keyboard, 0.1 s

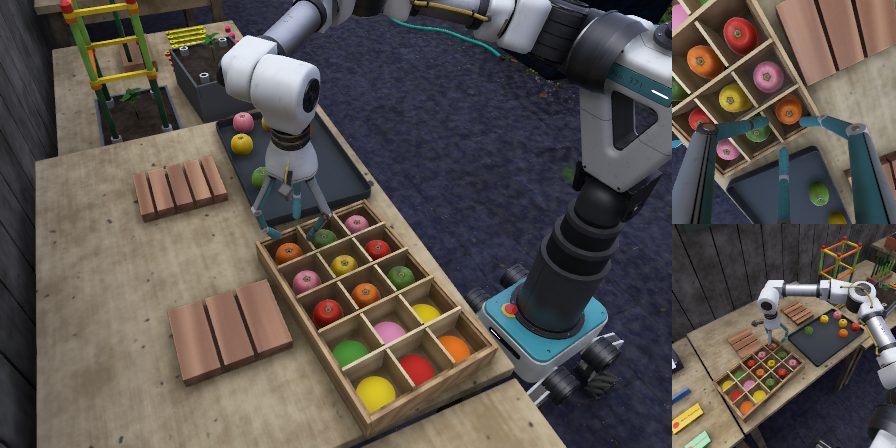R -72 642 623, -3 100 5, -85 -5 53, 53, tips 0 -33 200, 29 17 199, -29 16 199. Base. Camera 736, 0 71 70, 100 -1 0

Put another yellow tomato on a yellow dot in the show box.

> a9 w23 e2
